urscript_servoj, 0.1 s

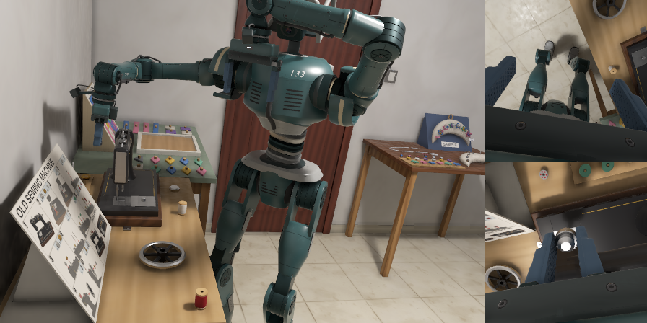R joints 60 76 -58 102 -102 91 -106, 432 -437 246, 7 -8 -99, -77 -64 -1, 23. L joints 127 20 -97 89 -56 96 -111, 414 44 486, 0 0 -100, 0 -100 0, 110. Torso joints 449. Base. Camera 1323 478 641, -86 -40 -32, -46 88 13
servoj([1.0425, 1.3244, -1.0184, 1.7855, -1.7855, 1.5969, -1.8501]) # right
rq_move(201) # right
servoj([2.2087, 0.3435, -1.6963, 1.5480, -0.9741, 1.6826, -1.9414]) # left
rq_move(0) # left
set_torso([0.449])
set_base([0.000, 0.000, 0.0000])

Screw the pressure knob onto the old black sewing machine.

servoj([1.1246, 1.3214, -1.0482, 1.9140, -1.7417, 1.6692, -1.7195]) # right
rq_move(227) # right
servoj([2.2099, 0.3426, -1.6955, 1.5456, -0.9732, 1.6842, -1.9422]) # left
set_torso([0.448])
set_base([0.000, 0.000, -0.0001])
